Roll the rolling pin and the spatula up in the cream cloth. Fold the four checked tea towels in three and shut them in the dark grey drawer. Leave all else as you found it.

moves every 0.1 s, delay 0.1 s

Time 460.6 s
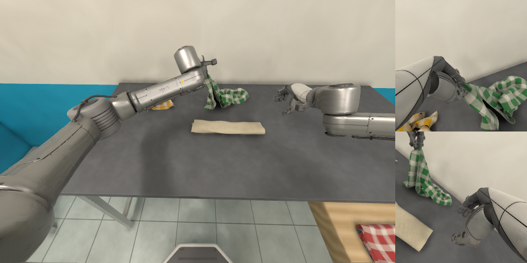C549 R588604383496595532487468594050t513518634i525584635m507584635r489584632e647537277 L508595428529591531506531405000t519450632i525439636m506443634r488446631e428576331 E500548

R495493497502499501500 L496467496508500501500t500494498
R494493497503500501500 L495464496508500502500t500494498e495487503
R495493497503500500500 L495462495508500502500t500494498e494485503
R495493496502499500500 L495461495508500502500t500494498e495485503
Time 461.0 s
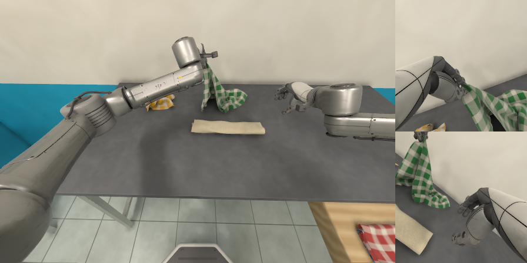C549 R586602382495593535487464592050t513518634i525584635m507584635r489584632e648537276 L507581428526587542506542409000t519450632i525438636m506442634r488446631e425572332 E500548

R494492496502499500500 L495461495508500502500t500494498e496487502
R494492496502499500500 L495461495508500501500t500494498e496486502
R495492496502499500500 L494463495508500501500t500494498e496486502
R494492496503499501500 L494464494508500502500t500494497e497487502
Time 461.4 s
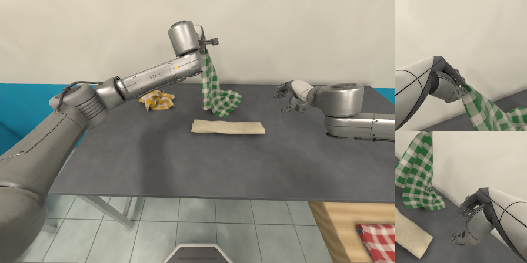C549 R584599381494592538486461591050t513518634i525584635m507584635r489584632e648537275 L505564426524582552505553415000t519450632i525438636m506442634r488446631e422566333 E500548

R494492496504499501500 L494464494507500502500t500494497e498487502
R494492495504499501500 L493464493507500502500t500494498e495486501
R493492494504498501500 L493463492507500501500t500494498e495485501
R492492493504498500500 L492463491507500501500t500493498e495484501
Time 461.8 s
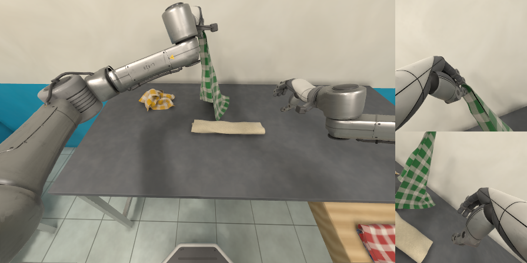C549 R582596380492590543485457589050t513518634i525584635m507584635r489584632e649537274 L502549425521576561503562422000t519450632i525439636m506443634r488446631e419560333 E500548

R492492493504498500500 L492462490506500502500t500494498
R492492493504498501500 L492462489506500502500t500494498
R492491493504499501500 L491463488507500502500t500494497
R491491492503499501500 L491464487507500502500t500494497
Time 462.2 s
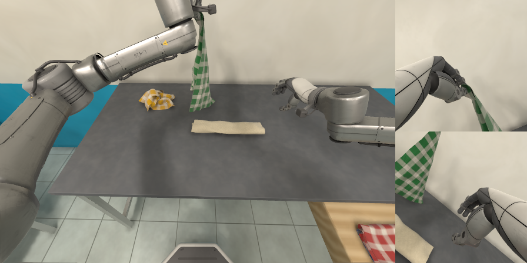C549 R579593377490587548483451586050t513518634i525584635m507584635r489584632e650538272 L499533421519571568501569428000t519450633i525439636m506442634r488446631e417553333 E500548

R490492492503498501500 L490467486507500501500t500494498e492486499
R490491492504498501500 L489468485507501501500t500493498e489487497
R489491491504498501500 L489470484507501502500t500493498e489489497
R488492490505498501500 L488473482506500502500t500493498e489488496
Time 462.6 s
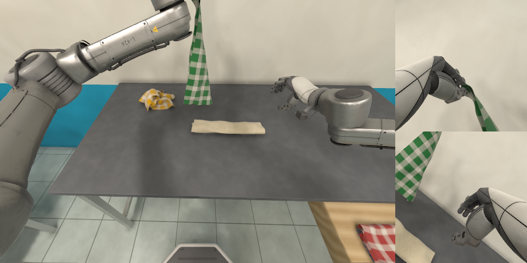C549 R575589375488584552481447582050t513518634i525584635m507584635r489584632e650538270 L496518416518564575499576436000t519451633i525439636m506443634r488446631e412547332 E500548

R487492489506498501500 L486474480505501503500t500493497r500501500e486490495
R485492488507497502500 L484475476505501503500t500493497i498509497e483489493
R484492487508497502500 L481476472505501503500t500493497m500503499
R483492486508497502500 L482480470504501503500t500493497
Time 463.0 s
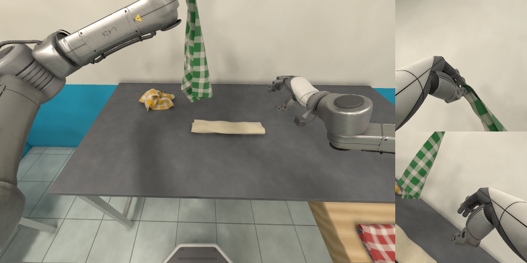C549 R570586371485579559480439577050t513518634i525584635m507584635r489584632e651539269 L490507408516558580495582442000t519450633i525439636m506442634r488446632e406541330 E500548

R483493486507497502500 L483485469504502503500t500490496i498511496m500503499
R484494488507497502500 L485492469503501502500t501487494i498512495m500504498
R485495489506497502500e498507505 L487497469t501484493i498513495
R486496490506498502500 L489499469500500500500t502482492i497515494m500505498
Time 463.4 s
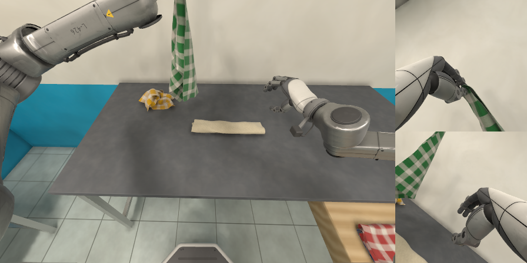C549 R563582366480572567479430569050t513518634i525584635m507584635r489584632e651543269 L483500395516553583491585448000t518451633i525440636m506443634r488446631e397539326 E500548

R486495490506498502500 L490501468t502479490i497516493m500506497e484497491
R487496490506498502500 L491501471t502478489i497517493
R489497492506498502500 L492500476500500500500t502479489
R493498495504499501500 L495500484t502479489
